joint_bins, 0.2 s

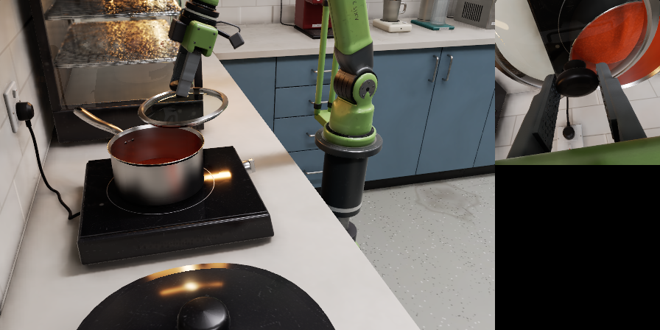R joints -14 12 94 -20 64 -9, 434 97 228, 34 4 -94, -13 99 0, 40. Camera 517 952 520, -22 -85 -47, -97 25 1

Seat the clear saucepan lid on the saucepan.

118 151 99 129 136 113 2
